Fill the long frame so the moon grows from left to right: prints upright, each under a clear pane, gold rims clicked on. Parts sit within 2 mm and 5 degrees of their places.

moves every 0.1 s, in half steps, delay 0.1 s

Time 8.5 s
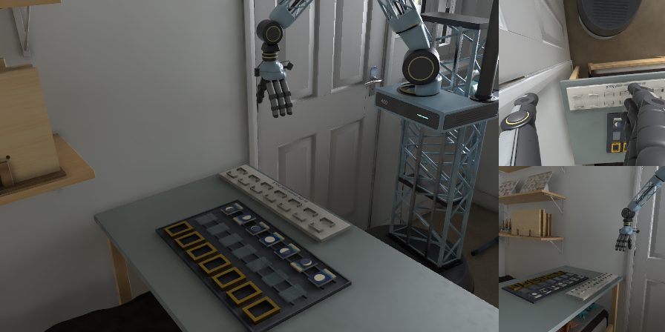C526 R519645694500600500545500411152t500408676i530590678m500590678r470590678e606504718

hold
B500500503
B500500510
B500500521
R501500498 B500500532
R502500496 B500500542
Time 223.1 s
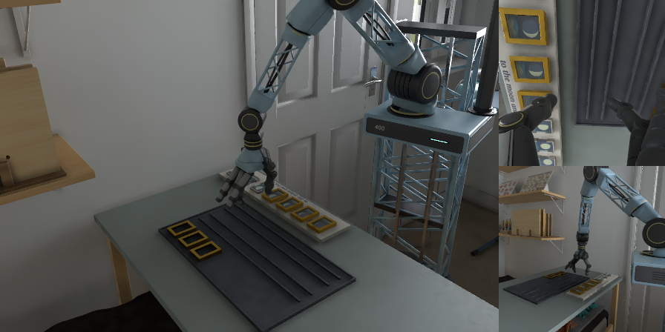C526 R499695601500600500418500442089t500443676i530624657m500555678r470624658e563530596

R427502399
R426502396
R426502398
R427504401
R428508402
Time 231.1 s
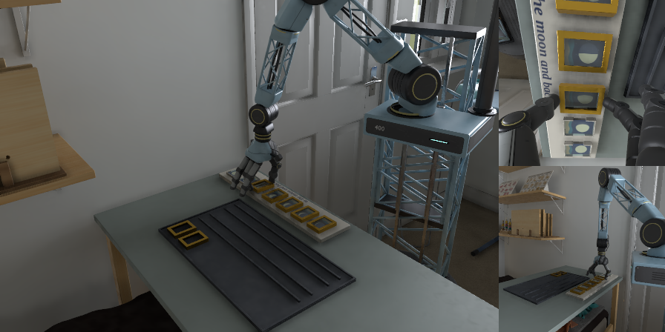C526 R507706645497600502419499442076t500448676i530606671m500548678r470606671e549530627

R500506500499500497500
hold
hold
hold
Rt500503500m500495500
Rt500501500m500498500
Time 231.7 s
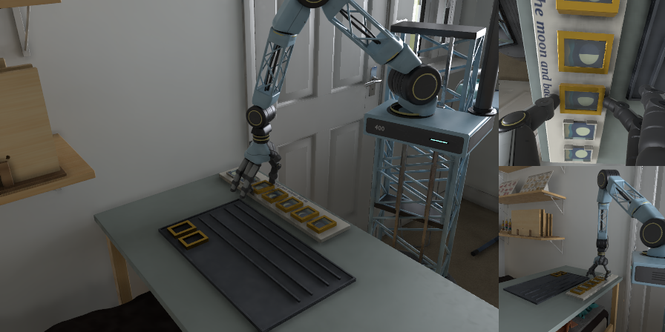C526 R507707645498600502419500442076t500448676i530606671m500548678r470606671e549531627

Rt500499500m500501500
hold
Rt500499500m500501500
Rt500499500m500501500
Rt500496500m500503500
hold
Rt500498500i500504497m500503500r500504497
Ri500511492r500511492
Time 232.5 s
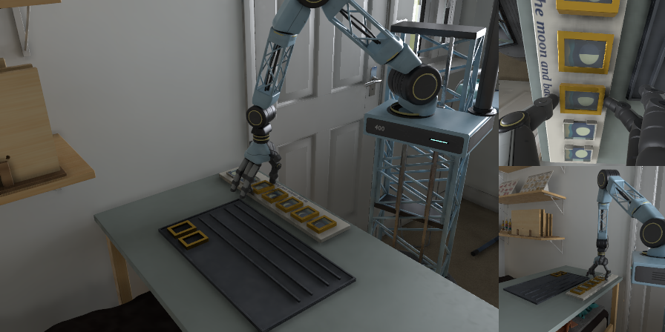C526 R507707645498600502419499442084t500445676i530606671m500552678r470606671e549531627

Ri500514490r500514490
R500494500r500514490
R500488500i500508494
R500484500i500506495r500506496
R500484500
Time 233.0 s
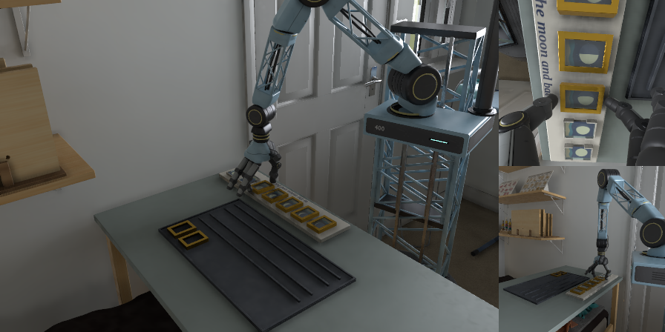C526 R507705645498600502419499442085t500444676i530621660m500553678r470622659e550529627

R500490500r500501499
Ri500502499
Rr500502498
hold
Rt500502500m500498500r500503497
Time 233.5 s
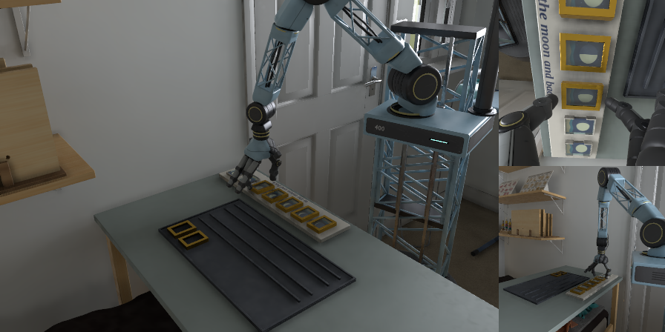C526 R507704645498600502419499442085t500444676i530625657m500553678r470622659e551529626

R498500499498500499500t500505500m500495500
R496502500497500496500t500509497m500491496
R497504501497500496500t500511492m500489491
Rt500512487m500489487
R500502500t500510487m500495492
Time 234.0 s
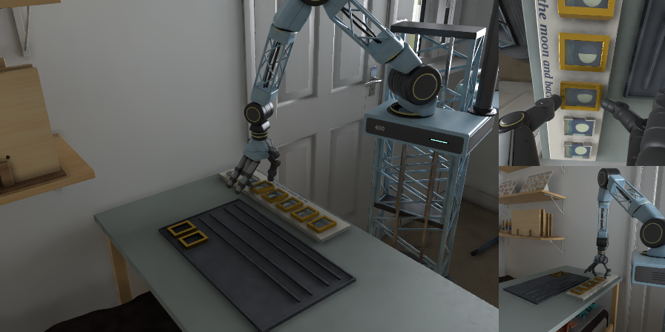C526 R507704645500600500419500442060t500456670i530625657m500540670r470621660e550529627

R500504500t500504493m500496493
R500506500t500501497m500498495
R500504500m500498496
R501504498t500500498
R501506498t500501500m500499499
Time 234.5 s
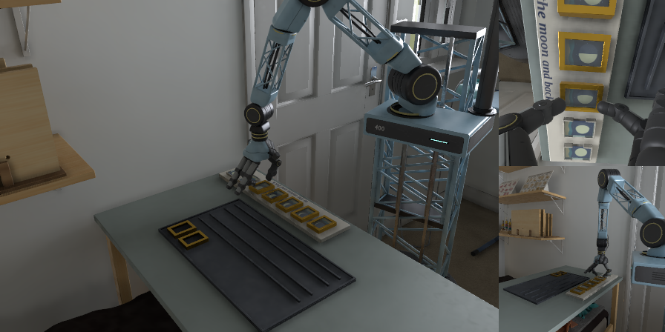C526 R507705645500600500419500442051t500461661i530625657m500536662r470621660e549530628

R500510500t500500503i500497502m500495498r500501499
R500512500t500501500i500499500m500500499r500504497
R500514500t500500499i500501499m500501500r500505496
R500516500t500501497r500504496
R499520502
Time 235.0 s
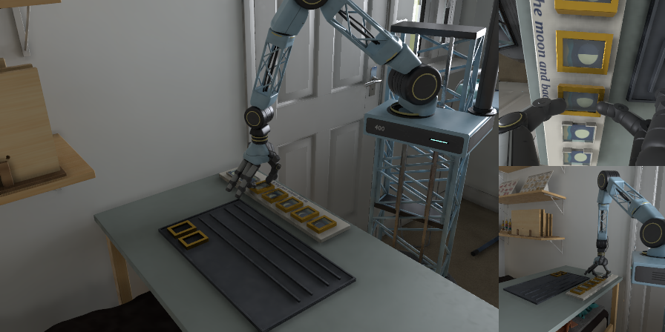C526 R507708645500600500419500442048t500463660i530624657m500534661r470624658e547532628

R500528500m500501501r500501499
R500534500t500500501
R500538500m500501504
R500538500m500500504
R500538500m500500506
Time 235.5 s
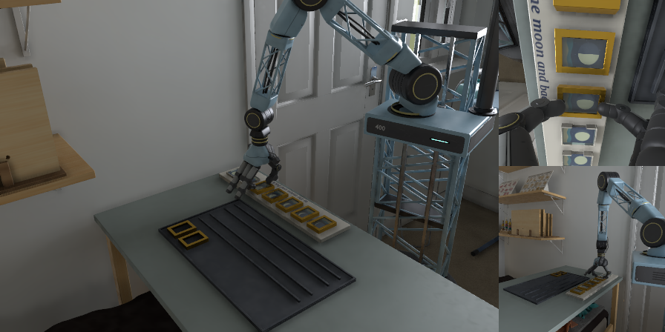C526 R507710645500600500419500442050t500462656i530625657m500535657r470623659e546534628

Rt500502504m500501507
Rt500502505m500501508
R502534501t500501508m500502510
R502516501t500496514m500506516
R502496501t500494516m500513522
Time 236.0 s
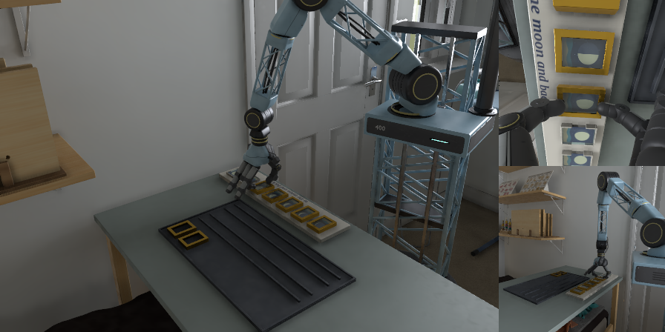C526 R506708645500600500419500442049t500462660i530625657m500534661r470623659e547533628

R502480501t500491518m500513522
R500468500t500488512m500516516
R489466486t500487506m500527510
R477466466t500489501m500522502
R459468439t500492499m500509497
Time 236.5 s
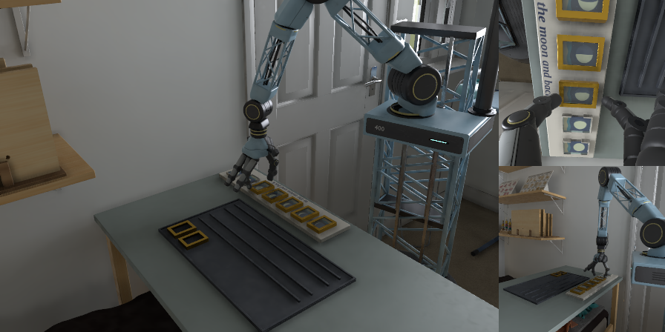C526 R504700642500600500419500442085t500446678i530625657m500555683r470623659e553527625

R442472420t500496498m500501496
R432482404m500498496e507520419
R428488397m500499498e502528420
R428494397e495536428
R427498399e494540437
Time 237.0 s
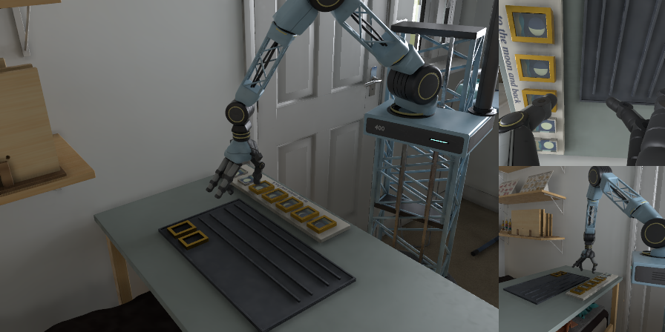C526 R487695618500600500419501442089t500442676i530625657m500555678r470623659e554533605

R427502399e492544440
R428502397499500502500e490548444
R427502399
R427502399
R428504397
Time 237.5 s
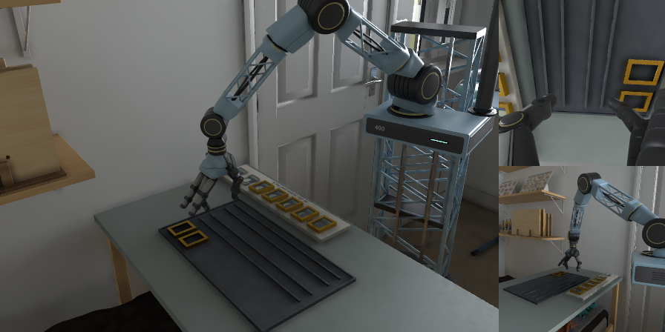C526 R469695591501600501419501442089t500442676i530625657m500555678r470623659e551546590

R429508400
R436514408
R444520423
R461524447e485552477
R478526469
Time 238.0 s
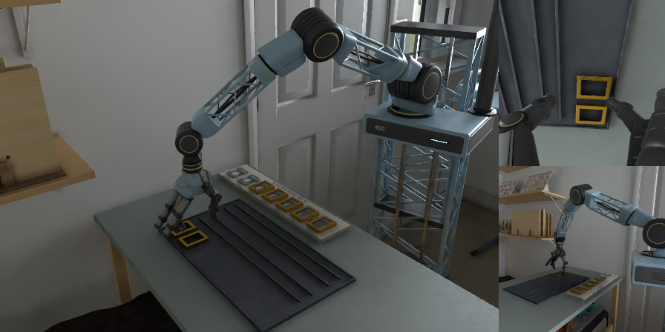C526 R454698570501600501419501442089t500442676i530625657m500555678r470623659e547560583

R491522487
R496516498
R499508502
hold
hold
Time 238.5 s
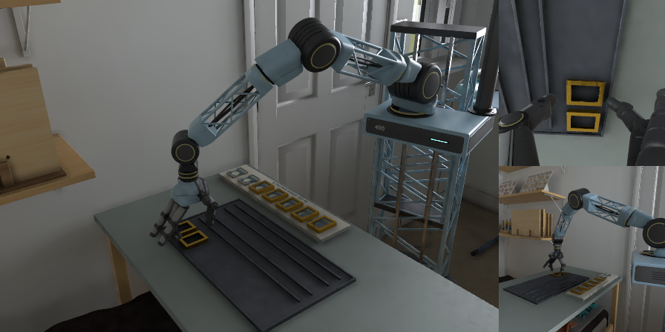C526 R452703567500600500419500442089t500442676i530625657m500555678r470623659e545566581

hold
hold
R496518498
R494534495
R497534496
R504520502
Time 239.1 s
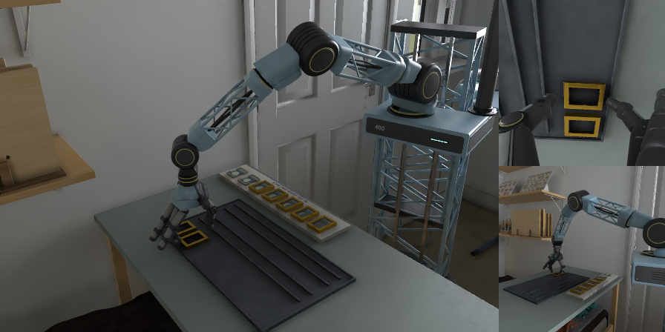C526 R452708566500600500419500442089t500442676i530625657m500555678r470623659e543570580

R506508505
R506506505
R504506502
R502508501
hold
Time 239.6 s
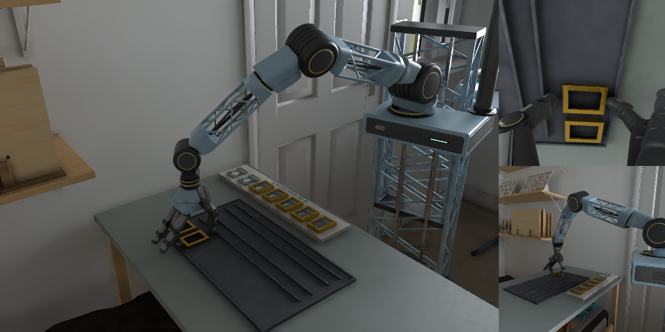C526 R453710567500600500419500442089t500442676i530625657m500555678r470623659e543570580

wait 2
Rt500501500m500498500
Rt500504500m500495500
hold
Rt500504500m500495500
Rt500504500m500495500
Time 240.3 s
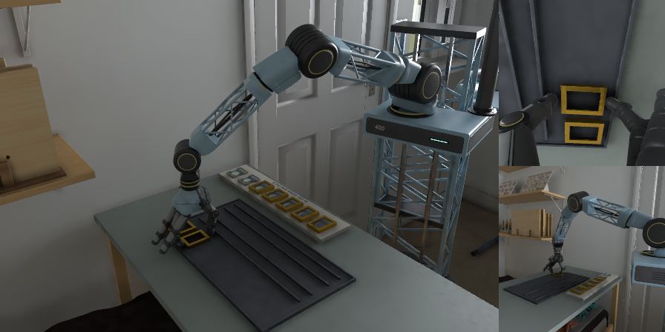C526 R453710567500600500419500442083t500445676i530625657m500552678r470623659e543570581

Rt500504500m500495500
Rt500504500m500495498
Rt500500499m500499500
Rt500503500i500497502m500495500r500500499
Ri500493506m500494500r500497503
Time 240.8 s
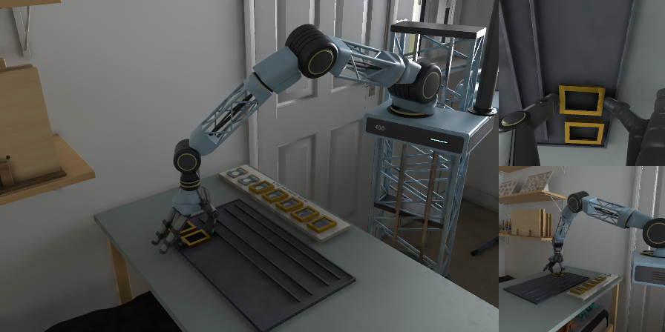C526 R453710567500600500419500442078t500447676i530625657m500549678r470623659e543570581

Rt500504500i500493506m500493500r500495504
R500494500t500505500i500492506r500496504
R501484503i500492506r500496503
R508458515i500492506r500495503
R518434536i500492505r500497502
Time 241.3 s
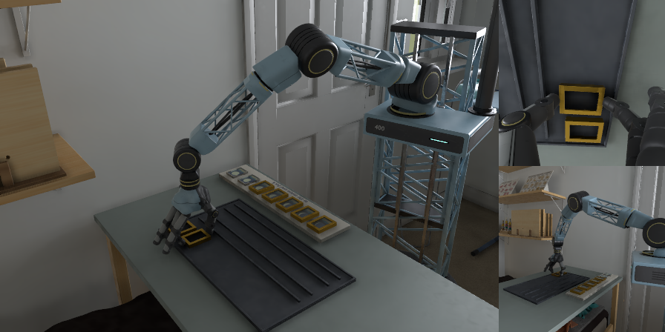C526 R453708567500600500419500442076t500448676i530614665m500548678r470615665e544567581

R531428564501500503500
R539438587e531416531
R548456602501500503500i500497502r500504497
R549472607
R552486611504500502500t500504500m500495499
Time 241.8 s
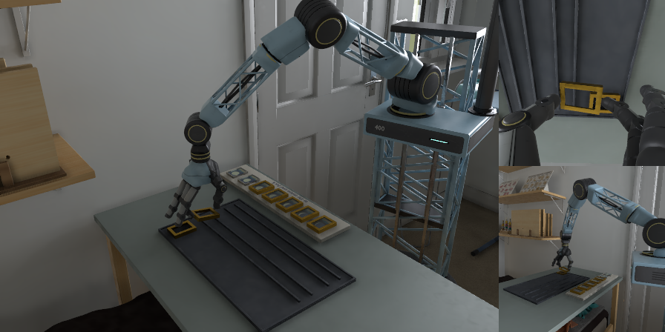C526 R462693588497600500419497442069t500451676i530606670m500544678r470610669e551546591

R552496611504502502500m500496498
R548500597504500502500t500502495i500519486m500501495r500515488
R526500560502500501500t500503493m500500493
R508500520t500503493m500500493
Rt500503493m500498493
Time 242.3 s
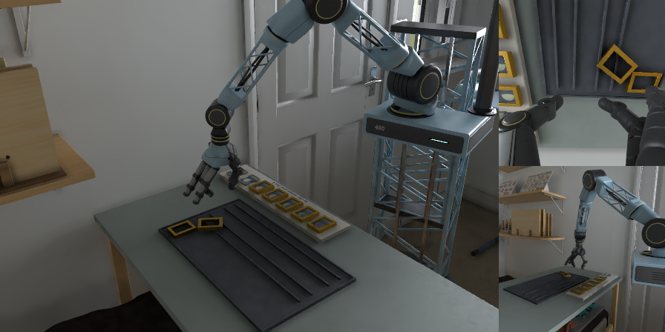C526 R472692610494600501419496442061t500456672i530621660m500540672r470621660e552537601

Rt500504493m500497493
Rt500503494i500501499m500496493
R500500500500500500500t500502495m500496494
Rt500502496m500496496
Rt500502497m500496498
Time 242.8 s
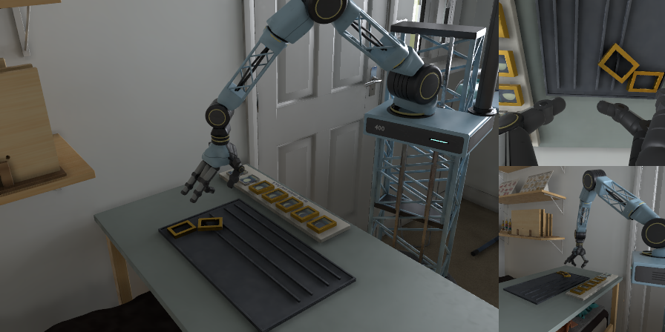C526 R472692610495600502419497442049t500461662i530624657m500534662r470625657e552537601

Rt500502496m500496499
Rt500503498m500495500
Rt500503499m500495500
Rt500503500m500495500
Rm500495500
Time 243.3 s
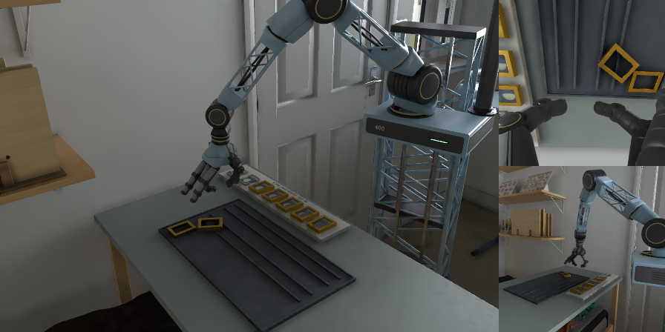C526 R472692610495600502419497442040t500465658i530624657m500528660r470625657e552537601

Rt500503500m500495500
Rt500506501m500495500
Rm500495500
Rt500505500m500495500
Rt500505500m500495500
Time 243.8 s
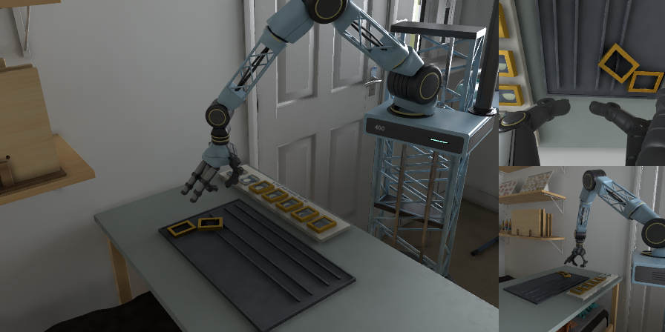C526 R472692610495600502419497442028t500470658i530624657m500522660r470625657e552537601

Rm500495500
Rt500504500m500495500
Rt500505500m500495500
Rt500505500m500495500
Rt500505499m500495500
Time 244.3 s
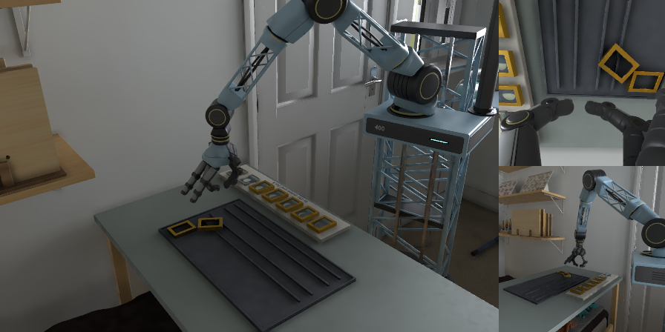C526 R472692610495600502419497442014t500476659i530624657m500514660r470625657e552537601

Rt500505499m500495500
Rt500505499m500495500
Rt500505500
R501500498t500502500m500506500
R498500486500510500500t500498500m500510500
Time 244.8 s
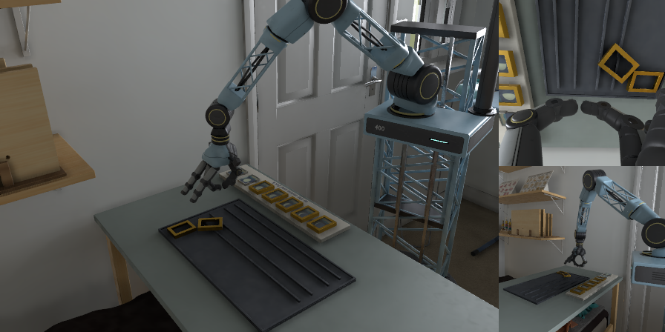C526 R472692610495600502419497442001t500483658i530624657m500507660r470625657e552537601

R493500470498522499500t500493500m500513500
R485500441497540496500t500490500m500513500
R479500420498554495500t500488501m500513500
R478508413498558495500t500488500m500512500
R481516421497552496500t500488501m500512501
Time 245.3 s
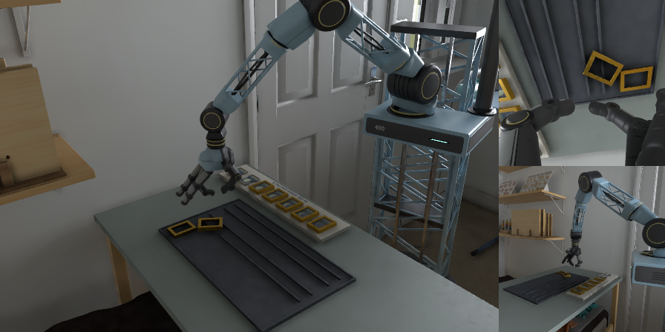C526 R469692597498600501404499471029t500473658i530624657m500525660r470625657e554545588

R485530445498538499500t500487506m500512506
R492540467497524501500t500487511m500512511
R496534485t500487515m500507513
R497520496t500488513m500510512
R500508500500500500500t500488508m500511507
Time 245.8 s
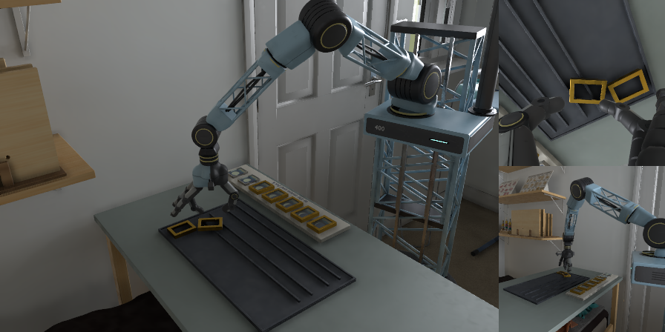C526 R466700586500600500400500496065t500454671i530624657m500543673r470625657e552553582

Rt500490503m500512503
Rm500508501
hold
hold
hold
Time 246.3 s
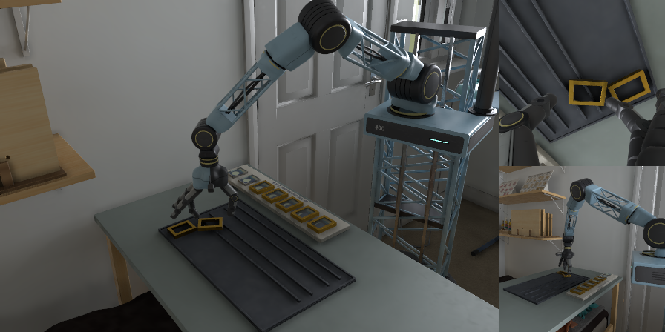C526 R466700586500600500400500496089t500443676i530624657m500556678r470625657e552554582

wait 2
R494512499
R487522498
R487526498
R494522499
R500518500e496512496
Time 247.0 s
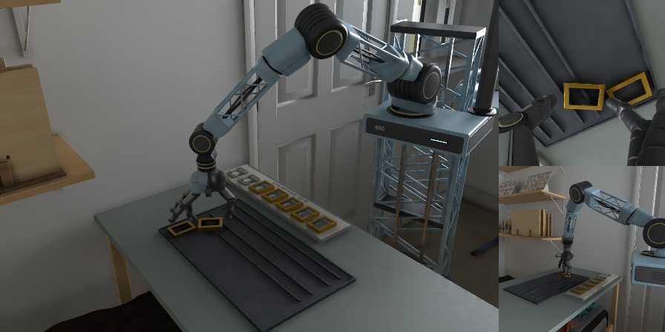C526 R464705585500600500400500496089t500443676i530624657m500556678r470625657e549558581

R503512499e498508495
R506508501e501502498
R511504501e503498499
R511506501m500499500e503498499
R511508501e501500498
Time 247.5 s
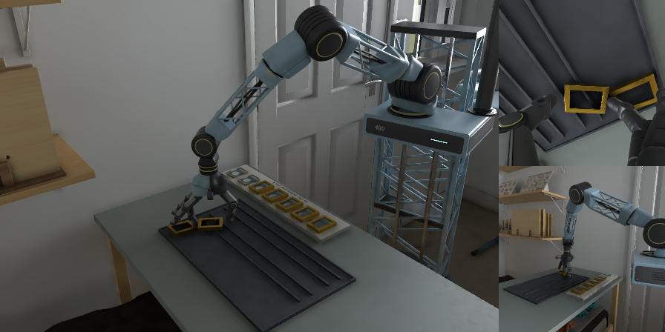C526 R466707585499600500400499496092t500443676i530624657m500558678r470625657e549558581

R511508501e501500498
R510510498m500496501e498504499
Re496508498
R501508498i500499501m500495501
hold
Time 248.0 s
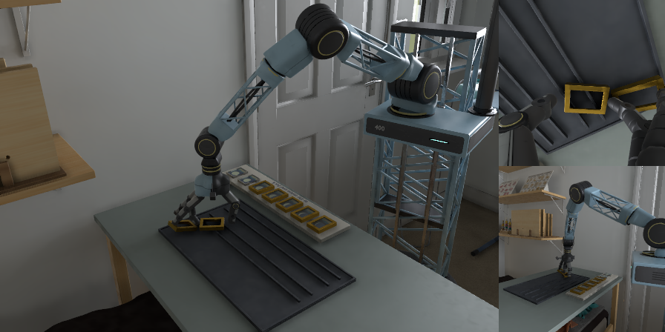C526 R467707586498600500400498496092t500443676i530625656m500558678r470625657e550557581

Ri500500501m500495501
Ri500500501m500495501
hold
Ri500499500
R503502499i500501499m500494501
R505498498i500504496
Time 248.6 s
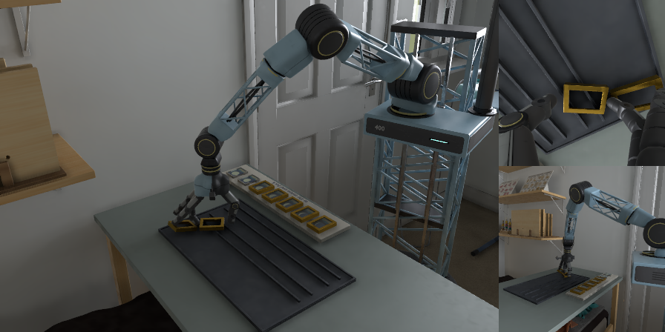C526 R466707586498600500400498496090t500443676i530622659m500556678r470625657e550558581

R504496500i500503497m500499500
R506496501i500503497m500503500
R509500500i500503497
R509504500
R506504501
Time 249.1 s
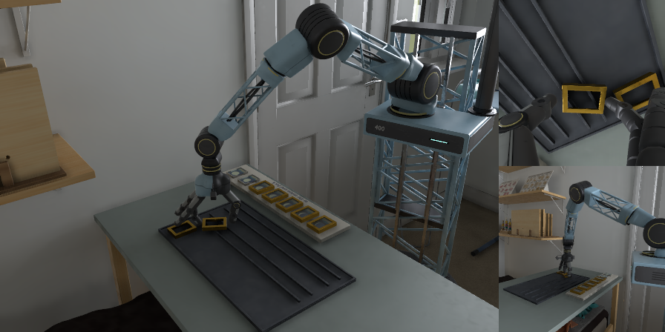C526 R468707585500600500400500496088t500442676i530622660m500554678r470625657e550557581

R502504501
R498504499
R496504498
hold
R499500502
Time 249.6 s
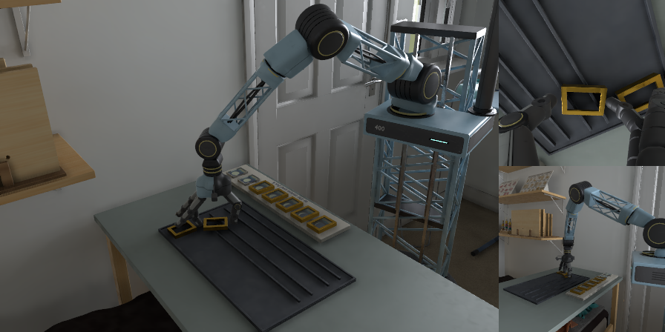C526 R468708585500600500400500496089t500442676i530622659m500555678r470625657e550558580

hold
hold
hold
Rt500504500i500503498m500497500
Rt500505500m500496500
Rt500505500m500496500
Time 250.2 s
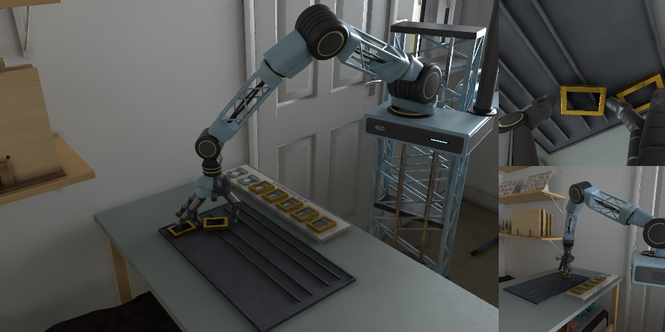C526 R468708586500600500400500496085t500445676i530623658m500553678r470625657e550558581

Rt500505500m500495500
Rt500505500m500495500
Rt500505499m500495499
Rt500501500m500499500
Rt500503500i500496503m500494499r500498502
R500496500i500493506r500494505
R500492500t500504500i500493506m500493499r500492506
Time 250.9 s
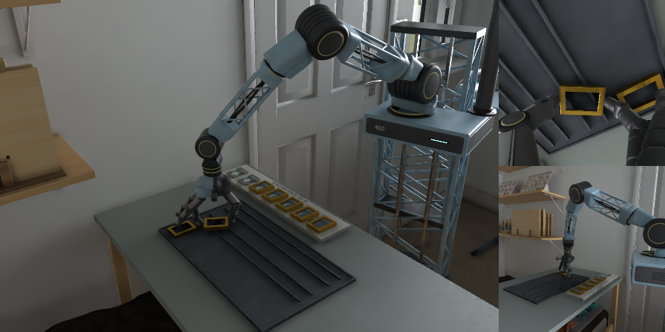C526 R468708586500600500400500496077t500449676i530621659m500549678r470623659e550558581

R500486500t500505500i500492506m500493500r500493506
R500482500i500492506r500492506
R504470509500498500500i500492506r500492506
R510454525500494500500i500493505r500496503
R519446552502488501500i500493504r500497502
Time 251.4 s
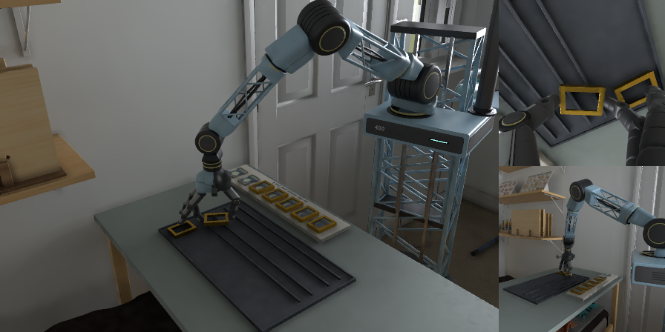C526 R469703587500600500400500494076t500449676i530611667m500549678r470612667e551555581

R531450582502484501500e519440538
R539462602504480502500
R542474613504476502500
R543486615504474502500r500499501
R542494617505476503500
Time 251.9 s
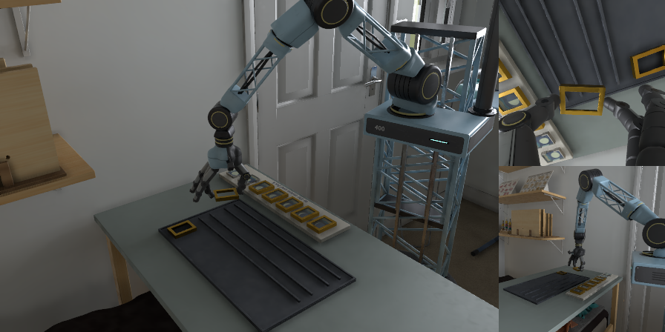C526 R478692614497600502403498474076t500449676i530605671m500549678r470610669e555537597

R542498617504476504500
R545498616503474504500r500502499
R543500615504476502500e495468582
R542504613504476502500r500504497e495476582
R540510605503478504500e493480586
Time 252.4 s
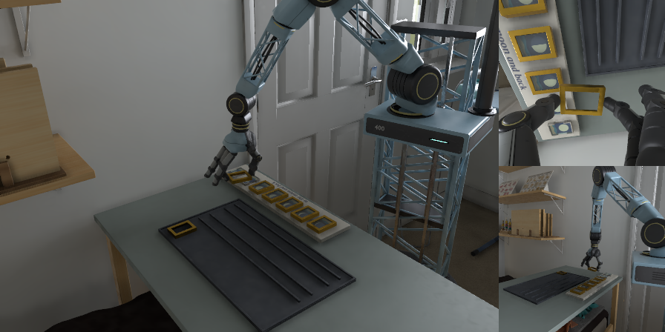C526 R489693644492600504412495453076t500449676i530605671m500549678r470611668e554527620

R537514597503480504500e491486589
R528518579502484501500e490494578
R520522550502490501500e488504556
R512524526e488510534
R504522511502498501500e488512516
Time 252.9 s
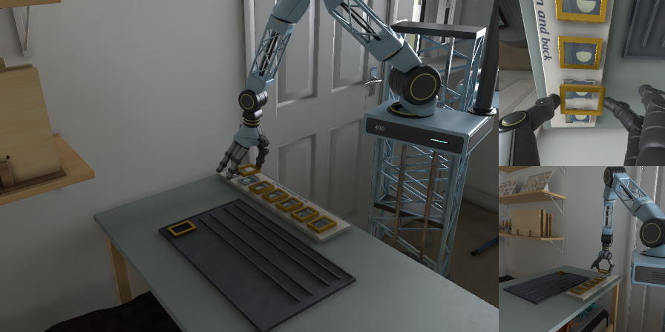C526 R495698662490599504418494442076t500449676i530605671m500549678r470611668e551526638

R501516503e489512504
R500506500500500500500e494504499
Re498500499
R500500500
hold
hold
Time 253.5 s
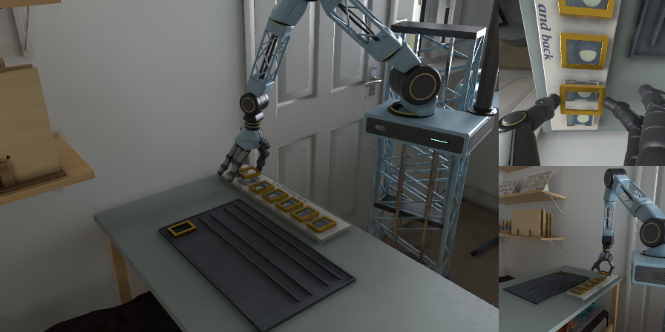C526 R495700662490599504419494442076t500449676i530605671m500549678r470611668e550528639

hold
R503512499500502500500
R504524500
R504526500500502500500
R501518498
R496508498
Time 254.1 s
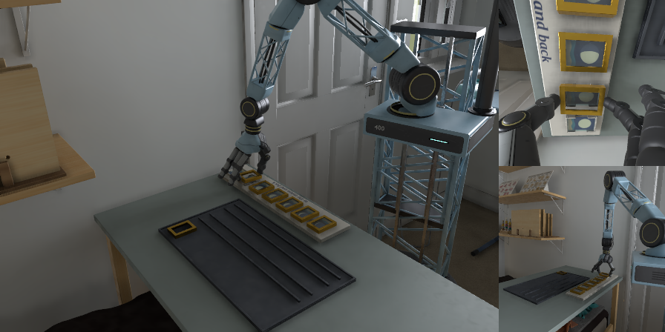C526 R496704662490599505418494443076t500449676i530605671m500549678r470611668e547531640

R493502501
R494502504498500495500
R495506502496500489500
R497508501496500487500
R497510501495500488500
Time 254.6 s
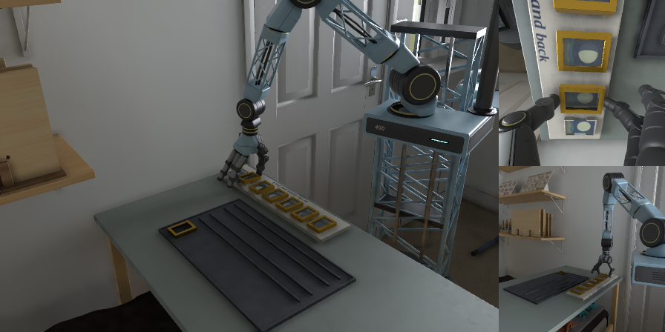C526 R495706662496600503418498443076t500449676i530605671m500548678r470611668e544533638

R500510500
R502508501499500497500
hold
hold
R500502500t500503500m500495500r500502498
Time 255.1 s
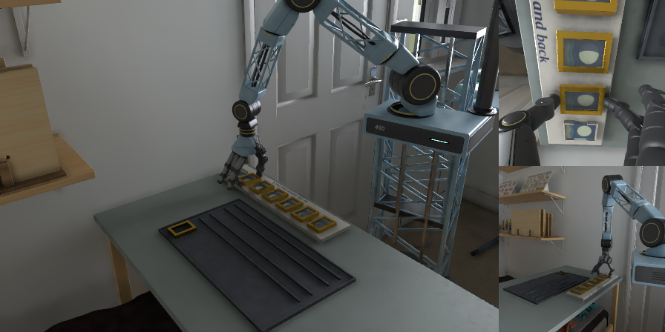C526 R495707662499600501418500443076t500449676i530605671m500549678r470611668e543535639

Rt500501500m500498500r500501499
Rt500499500m500501500r500501500
hold
Rt500499500m500501500
Rt500499500m500501500
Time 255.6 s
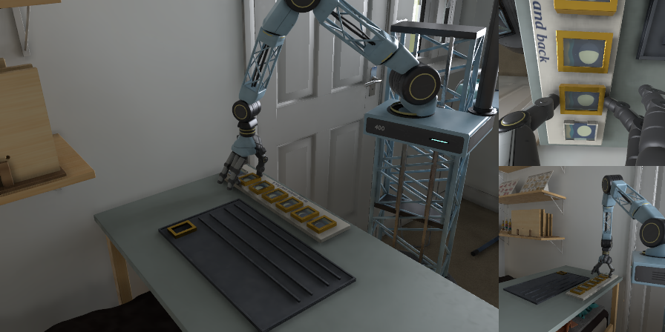C526 R495707662499600501418500443078t500448676i530605671m500549678r470610668e543535639

Rt500496500m500504500r500499501
Rr500498502
Rt500497500m500505500r500498501
Rt500499500r500501500
Rm500504501
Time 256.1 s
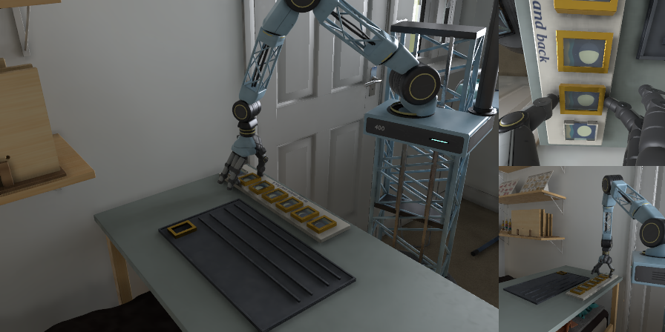C526 R495707662499600501418500443084t500445676i530605671m500553678r470607671e543535639

R500494500r500504497
R500488500
R501482498i500505497m500499500r500504497
R501482498i500512492r500509493
R500488500i500513491m500498499r500511492
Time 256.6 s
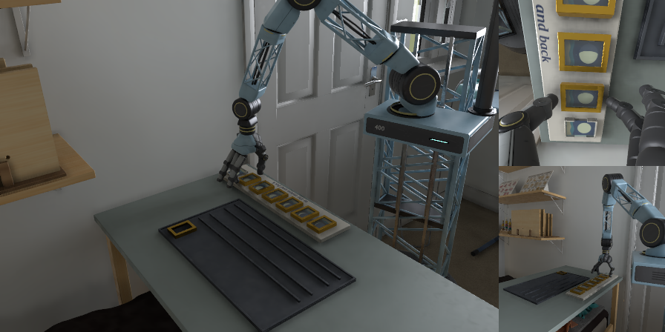C526 R495704662499600501418500443086t500445676i530610668m500554679r470614666e545533638

Ri500512492r500510492
Ri500509494r500506495
Ri500506495r500503497
Rt500502500i500503497m500498500
R499502497498500499500t500505500m500495500
